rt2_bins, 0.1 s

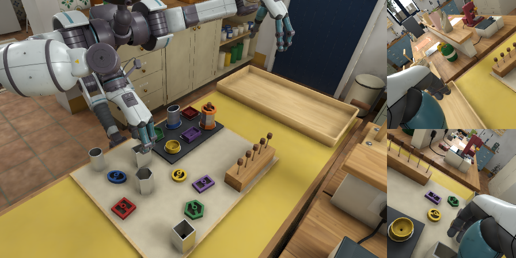R 672 -245 109, 0 -1 -100, 100 -1 0, 47, tips 21 24 153, 30 92 155, 6 92 154. L 674 323 295, 0 0 -100, -100 4 0, 119, tips 21 14 152, 30 -130 154, 6 -130 154. Camera 1202 -523 651, -56 52 -64, 66 75 4

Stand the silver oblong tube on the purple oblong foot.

0 128 128 125 128 128 128 164 128 130 128 128 126 128 128 126 128 128 128 128 128 128 128 0 128 128 128 128 128 128 128 128 128
